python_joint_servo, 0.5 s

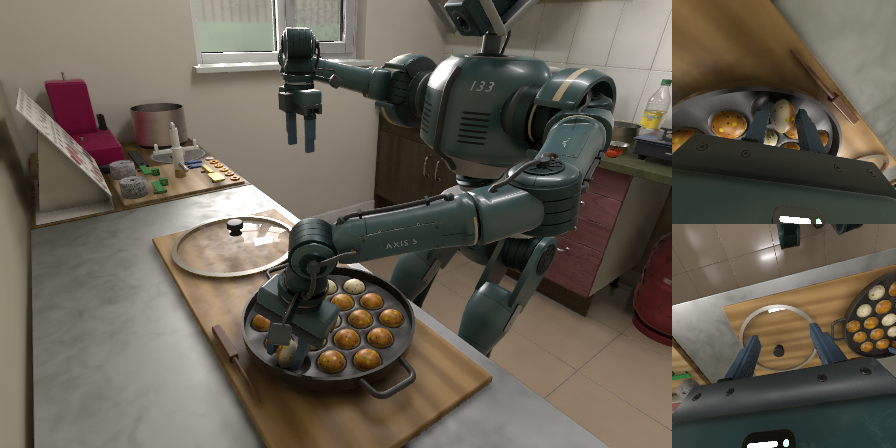R joints 105 56 -85 119 -74 101 -115, 375 -218 265, 0 0 -100, 0 100 0, 68. L joints 82 23 -96 55 96 -66 -121, 622 149 51, 12 -21 -97, 47 -85 24, 35. Torso joints 343. Base. Camera 828 568 508, -52 -73 -45, -82 57 2
right.servo_j([1.830, 0.977, -1.476, 2.075, -1.291, 1.769, -2.008])
right.gripper.move(0.068)
left.servo_j([1.428, 0.409, -1.673, 0.967, 1.682, -1.153, -2.107])
left.gripper.move(0.035)
torso.move(0.343)
base.move(0.000, 0.000, 0.000)

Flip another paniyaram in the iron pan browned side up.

left.servo_j([1.497, 0.379, -1.734, 0.952, 1.642, -1.347, -2.064])
left.gripper.move(0.043)
